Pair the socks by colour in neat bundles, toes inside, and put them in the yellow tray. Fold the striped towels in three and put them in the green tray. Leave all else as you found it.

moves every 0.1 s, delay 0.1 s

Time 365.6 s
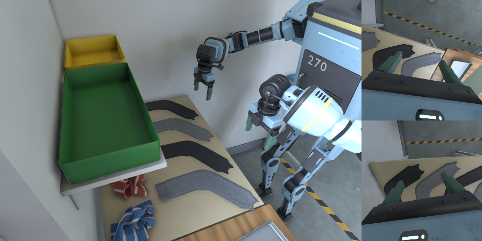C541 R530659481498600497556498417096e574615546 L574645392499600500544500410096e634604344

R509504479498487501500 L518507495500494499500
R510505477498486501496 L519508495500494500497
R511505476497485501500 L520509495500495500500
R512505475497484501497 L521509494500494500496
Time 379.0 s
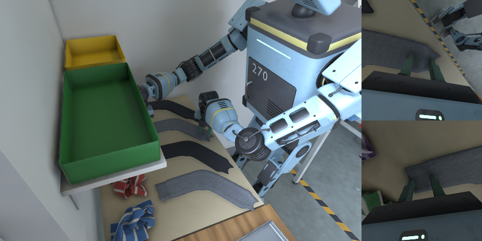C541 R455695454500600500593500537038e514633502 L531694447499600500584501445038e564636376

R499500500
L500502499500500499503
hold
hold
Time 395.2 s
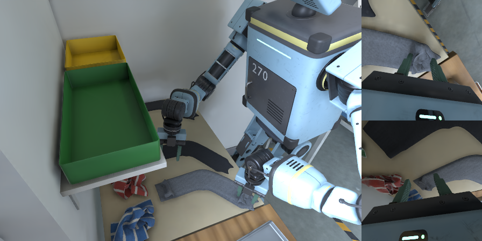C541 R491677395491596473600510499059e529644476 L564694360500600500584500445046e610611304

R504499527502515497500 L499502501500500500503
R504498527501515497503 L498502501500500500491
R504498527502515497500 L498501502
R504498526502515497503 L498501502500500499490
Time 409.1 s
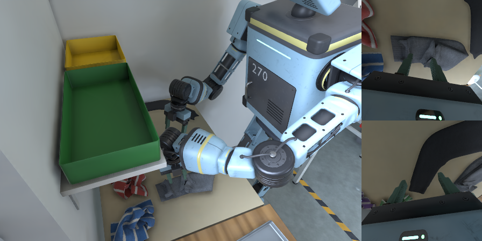C541 R496675428489598486578500438080e541654493 L497682371509600503596491528045e561611336

L488502496499496504500
L489503497499497503500
L491506496499497502500
L491508496499497502500
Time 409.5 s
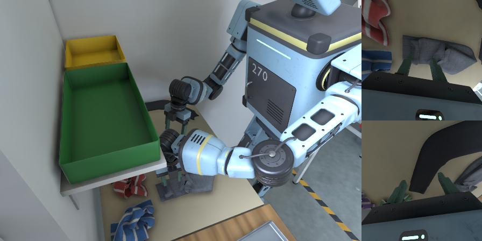C541 R496675428489598486578500438080e541654493 L492683370503600501594496533045e560612338

L491508496499497502500
L492507497499498502500
L494506498
L496505499500499501500
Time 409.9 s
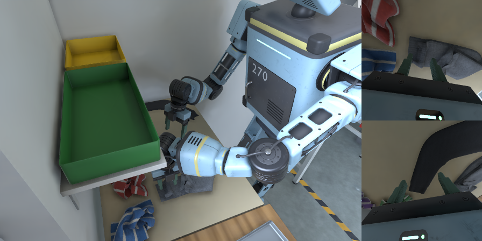C541 R496675428489598486578500438080e541654493 L489686368501600500593499537045e559613341

hold
hold
hold
L499502499
L499505499
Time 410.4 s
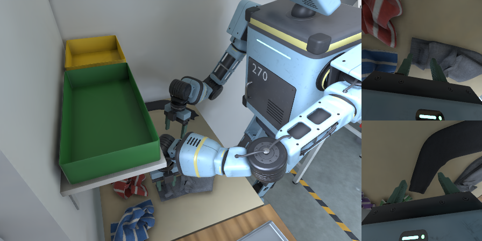C541 R496675428489598486578500438080e541654493 L488687368500600500593500537045e559613341

L499508500
L498509500
L499508500
L499508500
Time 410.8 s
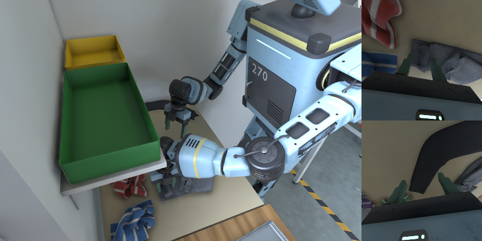C541 R496675428489598486578500438080e541654493 L487690367500600500593500537045e558615343

L499508500
L500507500
L500506500
L500505500
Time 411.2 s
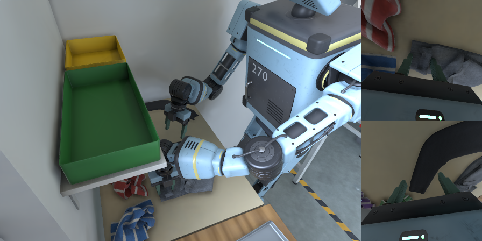C541 R496675428489598486578500438080e541654493 L487693367500600500593500537045e558616345

hold
L500505500
hold
hold
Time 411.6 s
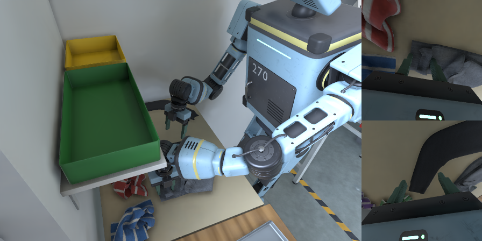C541 R496675428489598486578500438080e541654493 L487694368501600500593499537045e558616345

hold
hold
L502504501e500499498
L503504501500500501494
L503505501
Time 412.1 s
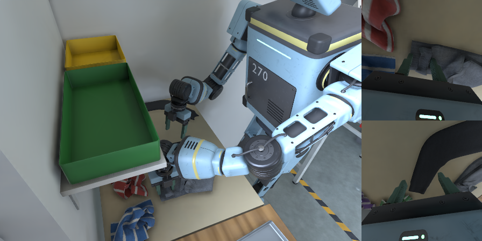C541 R496675428490598486578500438080e541654493 L488694368500600500593500537040e558615345

L503504501500500500493
L504505501
L503505500500500500495
L504504501
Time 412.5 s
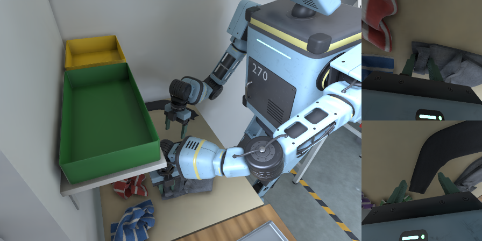C541 R496675428489598486578500438080e541654493 L489693368500600501593499537028e558615344

L504505501499500500493
L504505500
L503505500500500500494
L504505501
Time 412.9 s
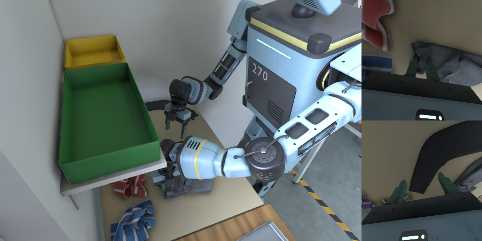C541 R496675428489598486578500438080e541654493 L490693369500600500593500537016e559616343

L504505500500500500494
L505505500
L504505500500500500497
L505505501
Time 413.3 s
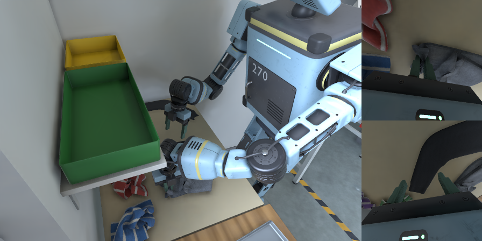C541 R496675428489598486578500438080e541654493 L491693369500600500593500537007e560616342

hold
L504505500
hold
hold
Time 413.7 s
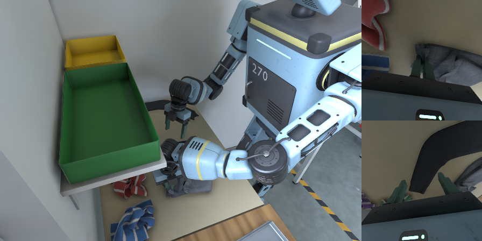C541 R496675428489598486578500438080e541654493 L491693369500600500593500537007e560616341

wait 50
L503502500499500500500
L504500501499500502500
L504497501499500503500
L504494500499500503500
